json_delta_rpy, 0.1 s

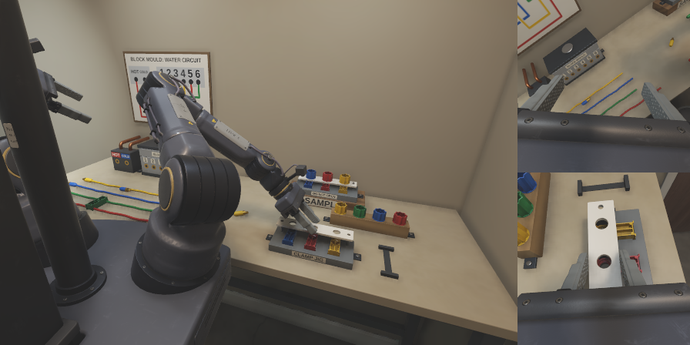R 345 -406 66, -11 -72 -69, -99 15 0, 43. L 312 239 368, 74 -37 -56, -63 -69 -37, 110. Base. Camera -327 -375 491, 91 17 -38, 19 -98 2

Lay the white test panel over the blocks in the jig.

{"right": {"position": {"x": 0.5, "y": 0.4, "z": -3.4}, "grip": 0.30}}
